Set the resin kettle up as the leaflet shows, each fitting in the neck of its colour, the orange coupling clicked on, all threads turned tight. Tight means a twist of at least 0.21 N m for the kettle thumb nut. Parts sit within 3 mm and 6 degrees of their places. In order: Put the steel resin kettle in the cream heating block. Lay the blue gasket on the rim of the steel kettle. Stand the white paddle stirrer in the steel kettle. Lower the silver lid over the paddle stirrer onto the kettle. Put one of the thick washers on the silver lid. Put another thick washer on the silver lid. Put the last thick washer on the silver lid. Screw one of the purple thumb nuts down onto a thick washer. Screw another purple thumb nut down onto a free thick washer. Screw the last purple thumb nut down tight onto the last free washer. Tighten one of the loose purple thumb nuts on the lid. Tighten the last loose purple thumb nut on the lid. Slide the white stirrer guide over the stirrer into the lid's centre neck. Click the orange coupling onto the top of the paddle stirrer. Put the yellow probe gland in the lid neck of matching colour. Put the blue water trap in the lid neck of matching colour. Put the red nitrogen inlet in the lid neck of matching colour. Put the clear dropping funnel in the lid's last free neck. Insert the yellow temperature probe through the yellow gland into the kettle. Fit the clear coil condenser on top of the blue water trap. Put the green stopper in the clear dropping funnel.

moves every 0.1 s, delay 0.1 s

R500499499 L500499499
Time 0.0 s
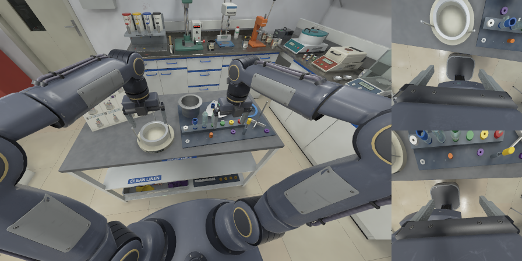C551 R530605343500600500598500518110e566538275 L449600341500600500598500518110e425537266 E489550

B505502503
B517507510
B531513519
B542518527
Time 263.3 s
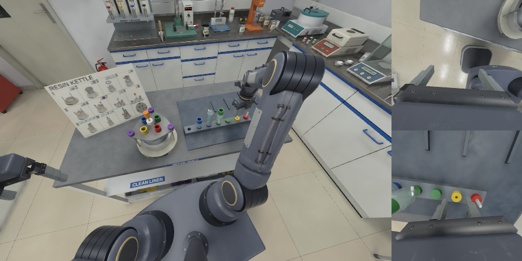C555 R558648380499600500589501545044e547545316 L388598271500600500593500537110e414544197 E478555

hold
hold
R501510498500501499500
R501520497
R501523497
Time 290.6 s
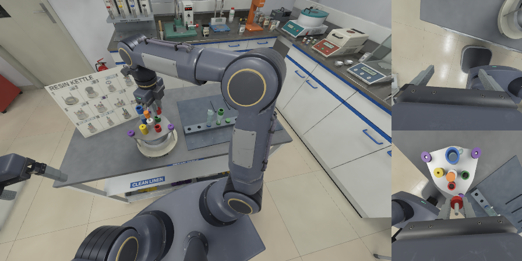C555 R452602343500600500537500593028e517538302 L388598271500600500593500537110e414544197 E478555

hold
hold
hold
hold
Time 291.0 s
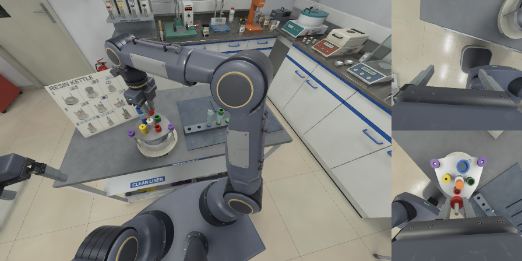C555 R449602342500600500535500594028e516538303 L388598271500600500593500537110e414544197 E478555

hold
R503499500
hold
hold
hold
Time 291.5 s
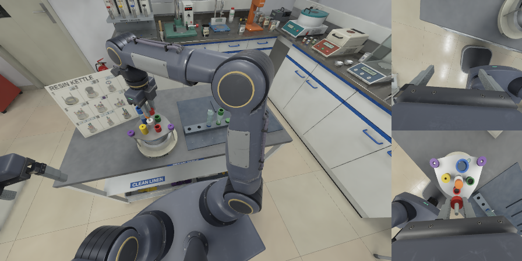C555 R449601343500600500535500593028e516538303 L388598271500600500593500537110e414544198 E478555

R504510497
R506521496
R506529497
R503531499
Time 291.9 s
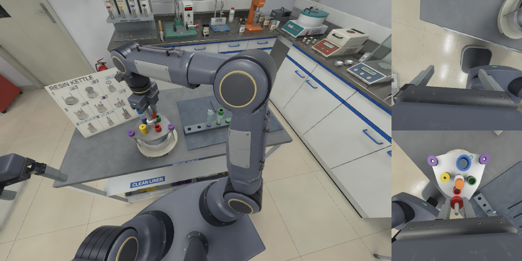C555 R450609342500600500535500594028e517538303 L388598271500600500593500537110e414544198 E478555

R501526500
R501518500
R501515499
R501515499
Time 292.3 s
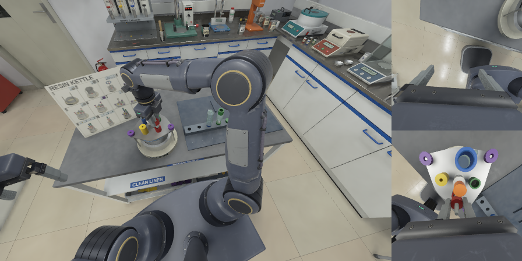C555 R450619342500600500535501594028e516539304 L388598271500600500593500537110e414544197 E478555

R502514499
R502511499e496500499
R502507499
hold
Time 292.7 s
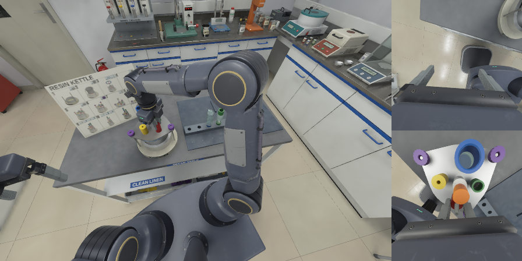C555 R450624342499600500535500594028e515540304 L388598271500600500593500537110e414544197 E478555

hold
R502502499500500500512
hold
hold
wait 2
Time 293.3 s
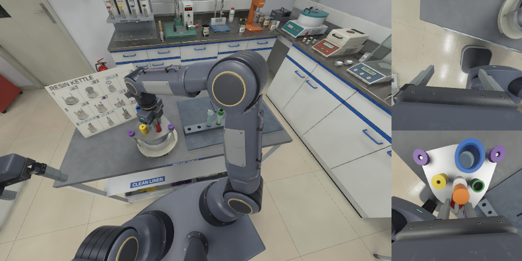C555 R451625342499600500535501594040e515540304 L388598271500600500593500537110e414544198 E478555

hold
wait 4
R500499499
hold
R501499499
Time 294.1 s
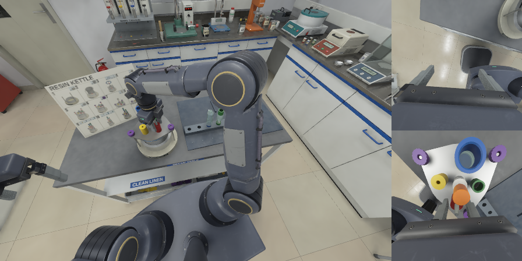C555 R450624342499600500535500594040e514540304 L388598271500600500593500537110e414544198 E478555

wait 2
R501485499
R501469499
R502459499
R504457501500500500504
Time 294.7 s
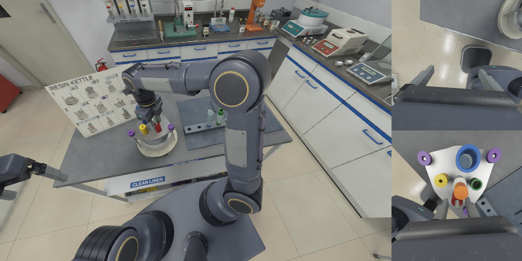C555 R450616342499600500535500594040e517538303 L388598271500600500593500537110e414544197 E478555

R513471505500501499500
R525486509500503500500
R539500514500504500500
R548508518500505500500
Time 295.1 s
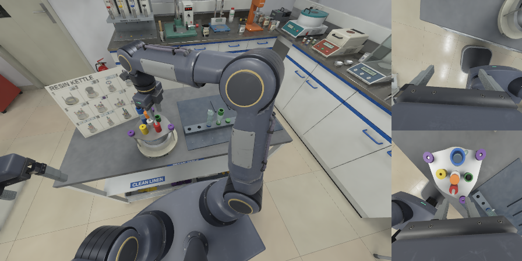C555 R458606345499600500538500592040e524537301 L388599271500600500593500537110e414544198 E478555

R551511520500506500500
R552512520500506499500
R552512520500505499500
R553511520500505500500
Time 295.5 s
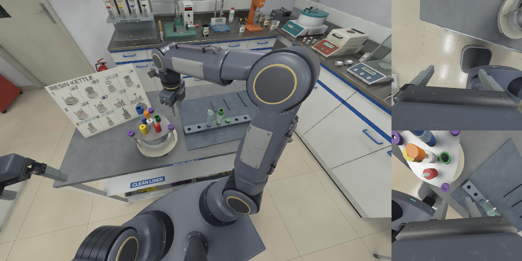C555 R479611353500600500546500589044e536536300 L388598271500600500593500537110e414544198 E478555

R552511520501506500500
R553512520501506499500
R552512520500506499500
R551511520500506500500
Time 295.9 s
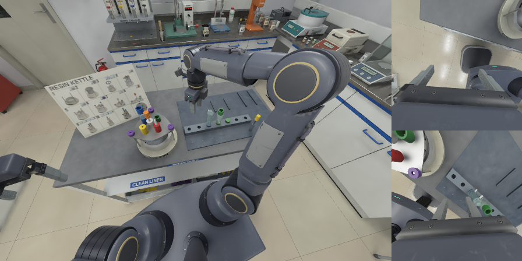C555 R502616362500600500553500585044e543536299 L388598271500600500593500537110e414544198 E478555

R552511520500506500500
R549511519501505500500
R543510517501504500500
R534507512500504499500
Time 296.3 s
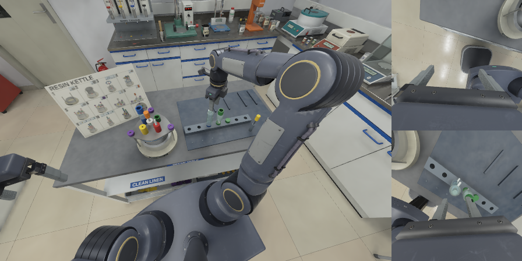C555 R523621370500600500560500580044e547537300 L388598271500600500593500537110e414544197 E478555

R518503506
R506500501
R501499500501500500500
hold
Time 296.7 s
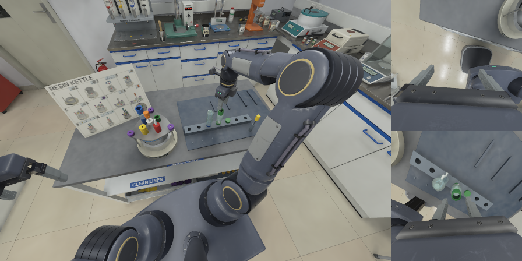C555 R530623373500600500562500579044e547537301 L388598271500600500593500537110e414544197 E478555

hold
hold
hold
R500508498
R499517497
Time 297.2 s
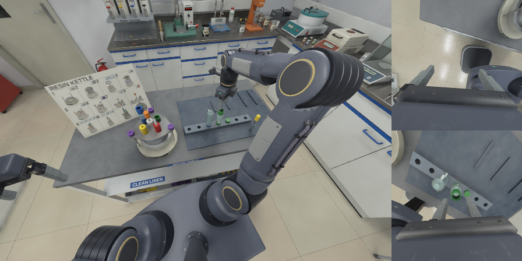C555 R530624373500600500562499579044e547538302 L388598271500600500593500537110e414544198 E478555

R500522498
R500523499
R500521499
R500516499
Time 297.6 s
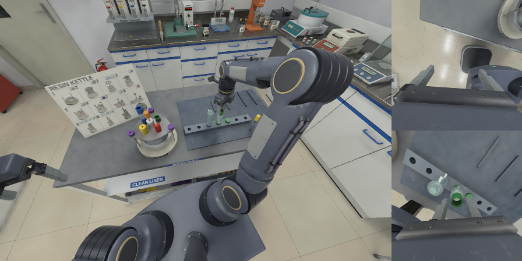C555 R529634373500600500562500579044e546539305 L388598271500600500593500537110e414544197 E478555

R501509499e494501504
hold
hold
R500499499500500500460
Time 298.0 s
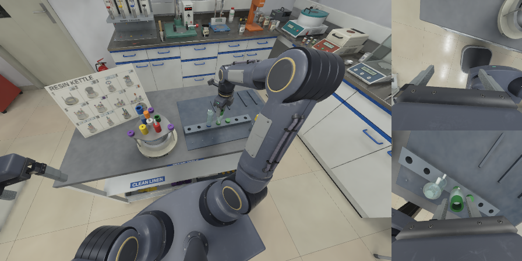C555 R529636373500600500562500579044e544539306 L388598271500600500593500537110e414544197 E478555

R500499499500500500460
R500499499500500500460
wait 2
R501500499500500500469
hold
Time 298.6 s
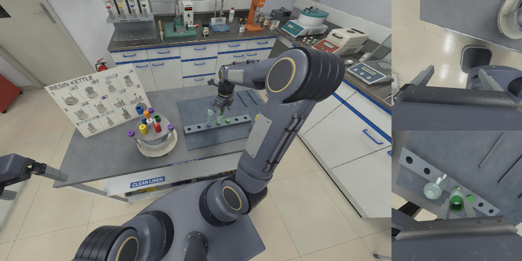C555 R529636373500600500562500579029e544539306 L388598271500600500593500537110e414544197 E478555

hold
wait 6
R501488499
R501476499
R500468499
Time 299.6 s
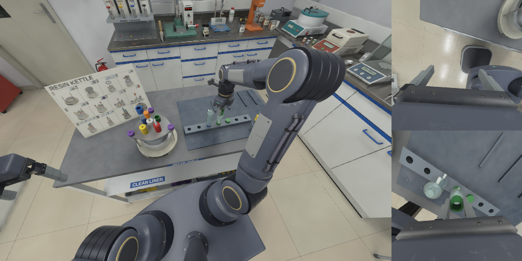C555 R530633372500600500562500579029e545538304 L388598271500600500593500537110e414544197 E478555

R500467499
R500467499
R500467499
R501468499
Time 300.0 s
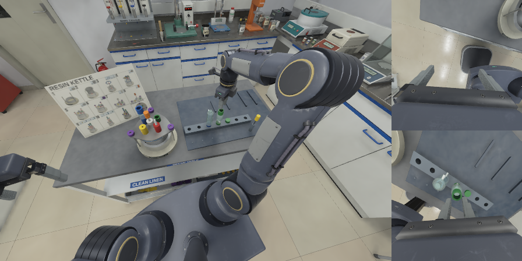C555 R529619372500600500562500579012e548537299 L388598271500600500593500537110e414544197 E478555

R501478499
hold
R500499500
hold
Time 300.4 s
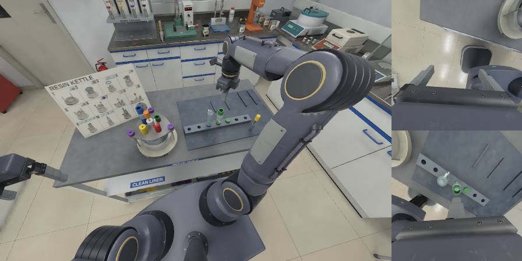C555 R529612372500600500562500579000e548536298 L388598271500600500593500537110e414544197 E478555

hold
hold
R501510499500500500540
R501521499500500500540
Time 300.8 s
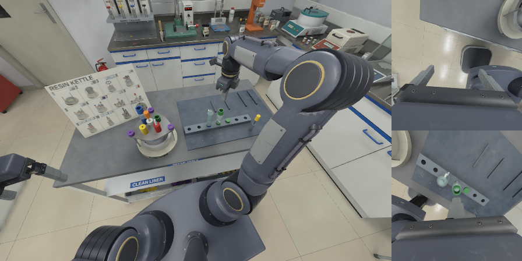C555 R529613373501600500562500579000e548537299 L388598271500600500593500537110e414544198 E478555

R501526499500500500540
R500524499500500501540
R500515499500500501540
R501504499500500500535
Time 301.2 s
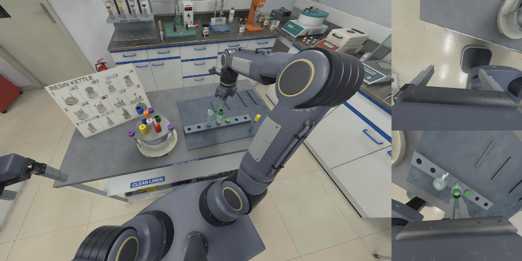C555 R529623373500600500562500579023e547537301 L388598271500600500593500537110e414544197 E478555

hold
R500499499
hold
hold
hold
